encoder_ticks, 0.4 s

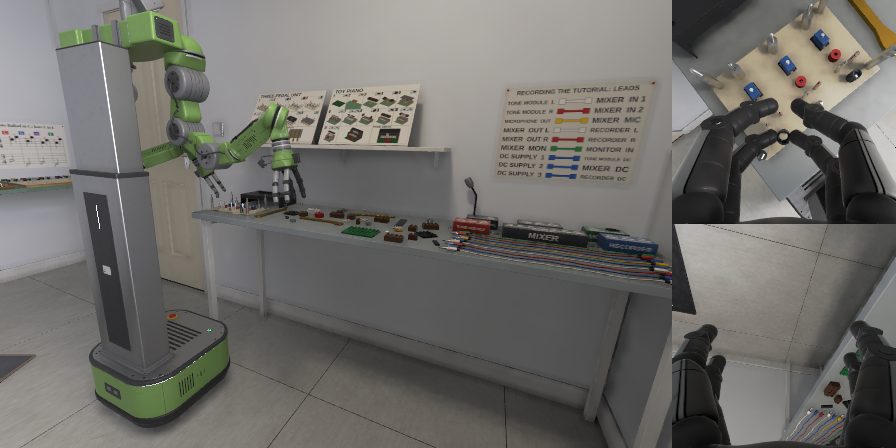R joints 92 -11 59 72 126 141 21, 63 -649 942, -1 -20 -98, 98 21 -5, 126, tips 18 -74 147, 18 74 147, -18 74 147, -18 -74 147. L joints -41 -43 48 106 150 97 -119, 355 -38 882, 39 -32 -86, -65 -76 -1, 11, tips 19 14 147, 18 -14 147, -18 -14 146, -18 14 147. Torso joints 725. Base. Camera -779 -1213 1107, 88 42 -24, 43 -90 2
3098,1928,2723,2870,3479,3647,2287,126,18,-74,147,18,74,147,-18,74,147,-18,-74,147,1583,1563,2590,3255,3754,3152,693,11,19,14,147,18,-14,147,-18,-14,146,-18,14,147,725,0,0,2048

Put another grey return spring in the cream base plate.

3098,1928,2723,2870,3479,3647,2287,126,18,-74,147,18,74,147,-18,74,147,-18,-74,147,1582,1577,2537,3231,3792,3069,729,12,19,14,147,18,-14,147,-18,-5,143,-18,5,143,725,0,0,2048
